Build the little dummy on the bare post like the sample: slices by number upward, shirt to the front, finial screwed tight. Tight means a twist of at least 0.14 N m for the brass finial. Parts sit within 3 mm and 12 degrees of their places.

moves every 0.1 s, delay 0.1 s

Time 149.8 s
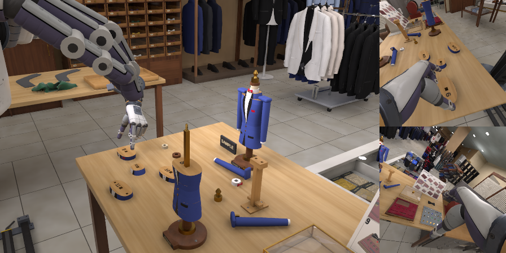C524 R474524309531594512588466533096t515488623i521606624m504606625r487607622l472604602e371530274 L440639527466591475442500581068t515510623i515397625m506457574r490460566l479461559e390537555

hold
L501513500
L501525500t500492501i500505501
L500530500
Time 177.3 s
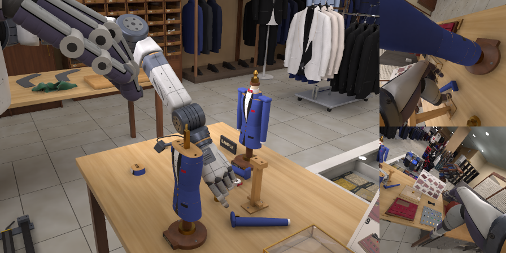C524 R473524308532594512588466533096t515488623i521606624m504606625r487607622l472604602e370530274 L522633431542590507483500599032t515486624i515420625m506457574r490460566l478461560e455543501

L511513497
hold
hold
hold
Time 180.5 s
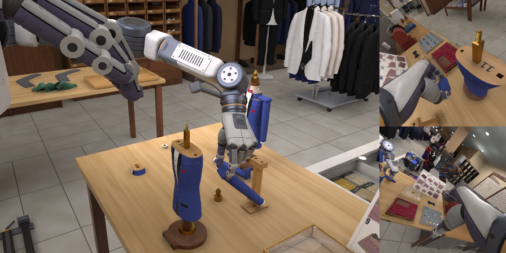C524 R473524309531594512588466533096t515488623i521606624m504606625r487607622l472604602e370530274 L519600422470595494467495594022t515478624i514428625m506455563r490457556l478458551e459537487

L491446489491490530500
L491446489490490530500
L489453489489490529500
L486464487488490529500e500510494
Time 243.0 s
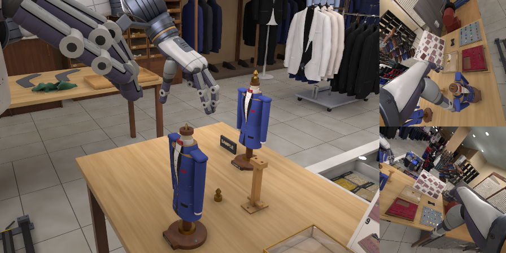C524 R473524309531594512588466533096t515488623i521606624m504606625r487607622l472604602e370529274 L497562419500600500412500548096t515512623i524395625m506396626r490460566l479461560e451514510

L510513518i500512501m500511500
L514526526t500487501i500510500m500511500
L516538529i500509500m500511500
L515547527i500510499m500512499e492523517
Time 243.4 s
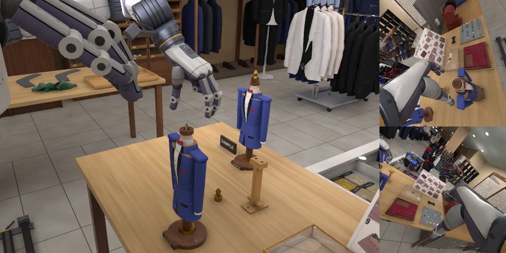C524 R473524308532594512588466533096t515488623i521606624m504606625r487607622l472604602e370529274 L501569425500600500412500548073t516497627i523409626m506409626r490460566l479461560e449517514

L514550526t499497498i500510499m500512499e492523515
L513551524t499493499i500511500m500512500e494523512
L513550524t500491499i500507500m500504500
L513550524t500489500i500505500m500504500
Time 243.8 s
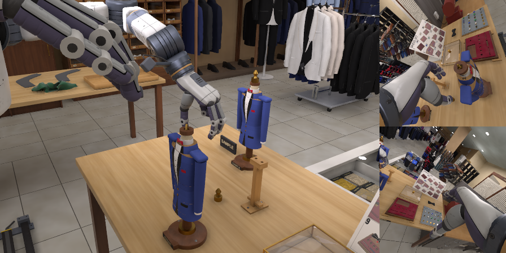C524 R473524308532594512588466533096t515488623i521606624m504606625r487607622l472604602e370529274 L507590436500600500412500548050t515490624i523424625m506425625r490460566l479461560e446528520

L513551525t500493500i500501500m501500500
L513550524t500497500i500503500m500504500
L514550525t500496500m500502500e496521502
L514551524t500499500i501500500m500499500e497519500
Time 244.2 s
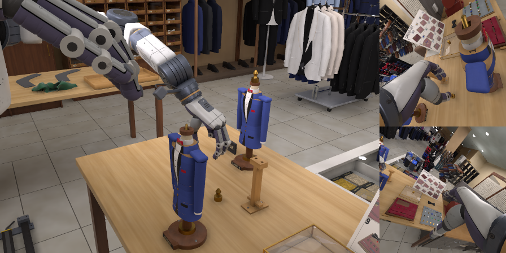C524 R473524309531594512588466533096t515488623i521606624m504606625r487607622l472604602e370529274 L512609446499600500412499548040t515483624i523427625m506427625r490460566l479461560e444538522

L514550524t500494500i500502500m500502500l500500499
L513549522t500499500i500501500m500501500l501500500
L514547522t500494499i500503499m500504499r500500499l500500499
L513540516t500499500i500499500m500499500r500500501l500500501
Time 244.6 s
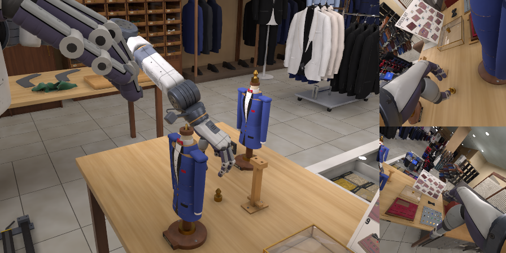C524 R473524309531594512588466533096t515488623i521606624m504606625r487607622l472604602e370530274 L517628454499600500412499548035t515479624i524429625m506429625r490460566l479461559e444546520

L512532511i500499500
L508518505r500500501
L504508502t500501500
L501501500
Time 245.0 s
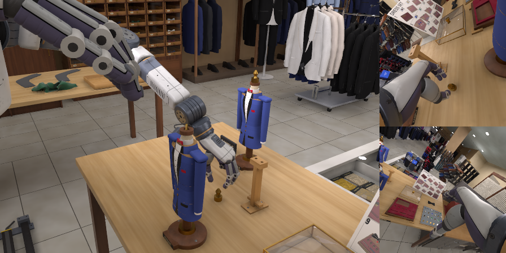C524 R474524308531594512588466533096t515488623i521606624m504606625r487607622l472604602e370530274 L521637457500600500412500548036t515478624i524428625m506427625r490460567l479461560e444550517

hold
hold
L500510500e501503496
L500519500500499500500e503507492
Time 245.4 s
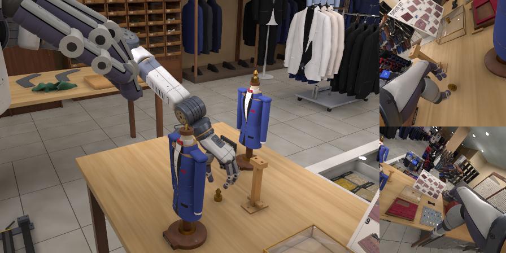C524 R473524309532594512588466533096t515488623i521606624m504606625r487607622l472604602e370530274 L521637458500600500412500548036t515479624i524428625m506427625r490460567l479461560e445550517

L500527500e503512489
L501527500t500495500i500504500m500504500e501515489
L500524500
L500517500i500504500m500505500
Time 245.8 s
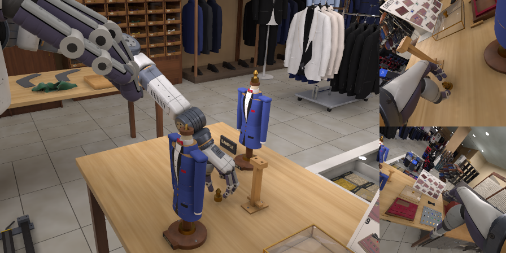C524 R473524308531594512588466533096t515488623i521606624m504606625r487607622l472604602e370529274 L521646458500600500412500547032t515476624i524430625m506429625r490460567l479461560e445554514

L500509500t500496500i500504500m500504500
Li500504500m500504500
Lt500496500i500504500m500504500
Lt500496500i500504500m500504500
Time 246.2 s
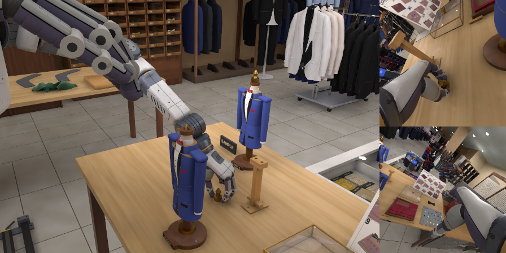C524 R473524309531594512588466533096t515488623i521606624m504606625r487607622l472604602e370529274 L521650457500600500412500547021t515471624i524435625m506435625r490460567l479461560e445557512

Lt500496500i500504500m500504500
Lt500501500i500504500m500505500
Lt500497500i500501500m500501500l500500499
Lt501491497i499502499m500502498r500500498l500500498
Lt501484495i499504498m500504497r500500497l501500497
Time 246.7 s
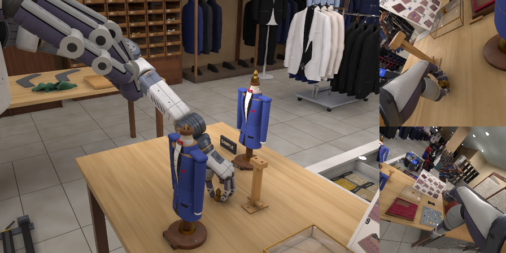C524 R473524309531594512588466533096t515488623i521606624m504606625r487607622l472604602e370529274 L521650457500600500412500547018t515471625i524438625m506438626r490460566l479461560e445557512

Lt501485495i499505498m500506497r500500497
Lt501487496i499507498r500500497l501499497
Lt501488497m500507498r500500497
Lr500500497l500500498
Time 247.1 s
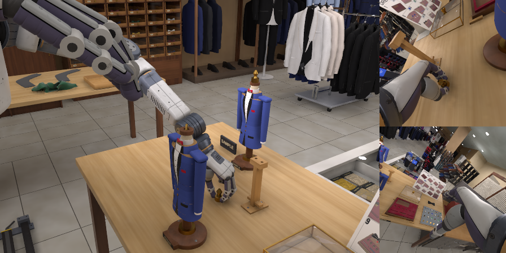C524 R473524309531594512588466533096t515488623i521606624m504606625r487607622l472604602e370529274 L521650457500600500412500547015t515468624i524437625m506437625r490460562l479460556e445557512

L500492500r500500497l500500498
L499478500500499500500
L496461500500496500500t501487496r500499497l500499498
L491449500500493500500
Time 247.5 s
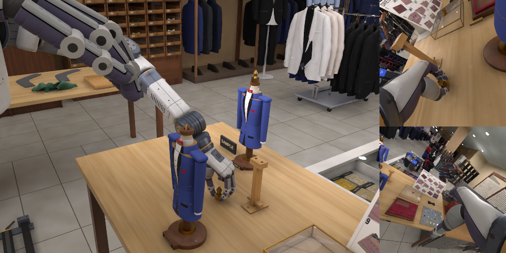C524 R474524308531594512588466533096t515488623i521606624m504606625r487607622l472604602e370529274 L521645457500600500411500546016t515468624i524438625m506438625r490460559l479460554e444554515

L488442499499490500500e492474525
L487441498499489500500m499507497r500499498l500499498
L486440497500488500500
L486441495500487501500
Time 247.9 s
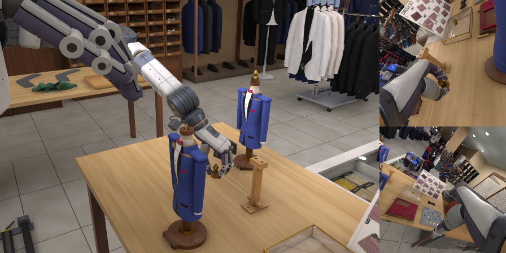C524 R473524309531594512588466533096t515488623i521606624m504606625r487607622l472604602e370530274 L516623457501600499406501535015t515468624i524438625m506438625r490459557l478459551e441544524

L485441491500487501500r499498499e499476507
L485442485500487501500e503475502
L484444478500487501500e509475494
L484448472500486501500
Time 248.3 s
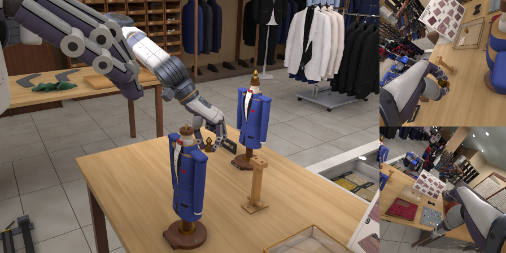C524 R473524309532594512588466533096t515488623i521606624m504606625r487607622l472604602e370529274 L511601453501600499402501518015t515468624i524438625m506438625r490457556l478458551e441536526

L484451466501486501500
L484454461501487501500
L484457457500488501500
Re500500500 L484459454500488501500e525477458
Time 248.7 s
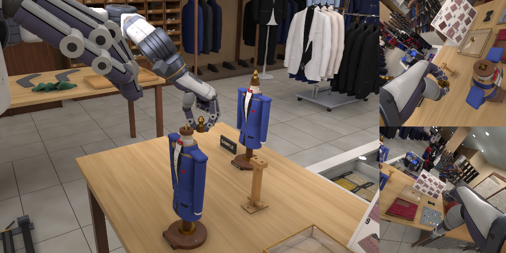C524 R473524309531594512588466533096t515488623i521606624m504606625r487607622l472604602e370530274 L504582440500600500400500500015t515468624i524438625m506438625r490457556l478458551e449529516

L485462455500488501500
L486464457501488500500
L488477466501491501500
L492496477500494501500
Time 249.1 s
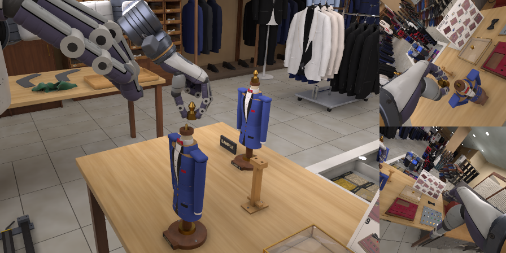C524 R473524308531594512588466533096t515488623i521606624m504606625r487607622l472604602e370530274 L499568424500600500401500484015t515468624i524438625m506438625r490457556l478458551e456521500

L496508488500497500500
hold
L499503499500500500500
hold
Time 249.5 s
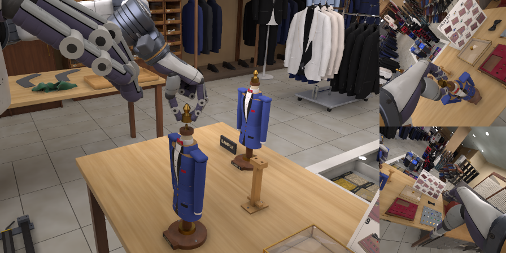C524 R474524309531594512588466533096t515488623i521606624m504606625r487607622l472604602e370530274 L497569419500600500402500480015t515468624i524438625m506438625r490457556l478458551e458522497

hold
hold
hold
hold
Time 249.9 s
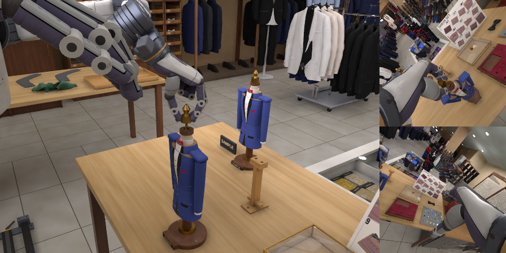C524 R473524308531594512588466533096t515488623i521606624m504606625r487607622l472604602e370530274 L497569419500600500402500480015t515468624i524438625m506438625r490457556l478458551e458522497

hold
L501500500
L501501500
L500503500
L500505500
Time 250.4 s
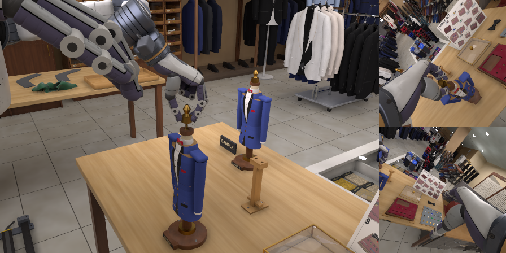C524 R473524309531594512588466533096t515488623i521606624m504606625r487607622l472604602e370530274 L497570419500600500402500480015t515468624i524438625m506438625r490457556l478458551e458523497

L500505500
L500505500
L500505500
L499505500
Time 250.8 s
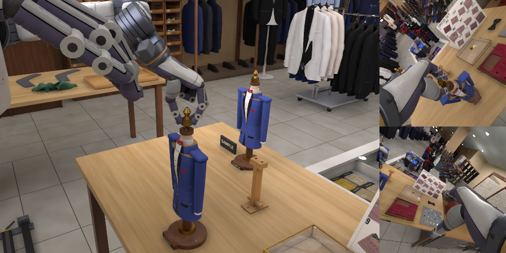C524 R473524309531594512588466533096t515488623i521606624m504606625r487607622l472604602e370530274 L497572419500600500402500480015t515468624i524438625m506438625r490457556l478458551e458524497

L500504500t500488496
L500502500
hold
hold
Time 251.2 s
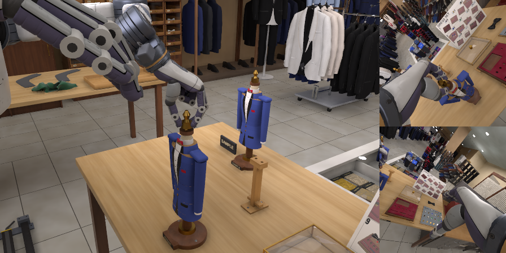C524 R473524309531594512588466533096t515488623i521606624m504606625r487607622l472604602e370530274 L497573419500600500402500480015t515468624i524438625m506438625r490457556l478458551e458524497

L500500500500503500500
L500499500500506500500e498496506
L500499500500513500500
L500500501500521500500
L500500501500537500500
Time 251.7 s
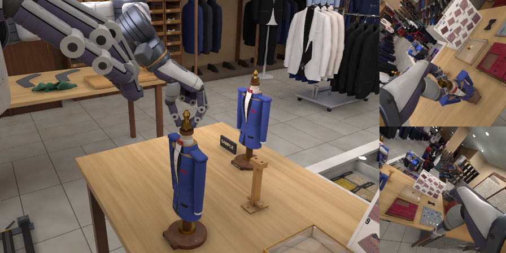C524 R473524309531594512588466533096t515488623i521606624m504606625r487607622l472604602e370529274 L497573419500600500400500492015t515468624i524438625m506438625r490457556l478458551e456524500

L500500501500549500500t500489497m501505498e484503537
L500500501499555500500
Re500501500 L501500501499553500500e486500527
L501500501499550500500
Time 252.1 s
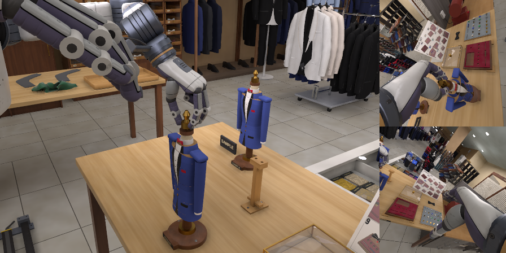C524 R473524309531594512588466533096t515488623i521606624m504606625r487607622l472604602e370530274 L497573419500600501414499551016t515469624i524438625m507438625r490457556l478458551e451525512

L501500500499549500500
L501500500499548500500
L502500500499549500500e506513490
Re500500500 L502500500500550500500
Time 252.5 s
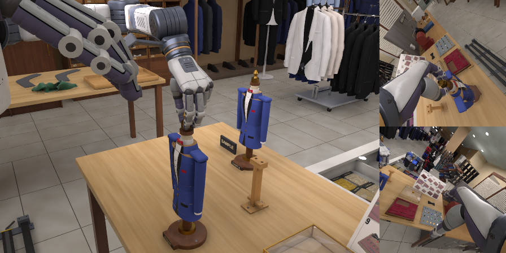C524 R473524308532594512588466533096t515488623i521606624m504606625r487607622l472604602e371530274 L498573419500600500461500592016t515469624i524438625m507438625r490457556l478458551e451529513

L502500500500554500500
L502500500500557500500
L502500499500561500500
L502500499500561500500i499506498e519497441
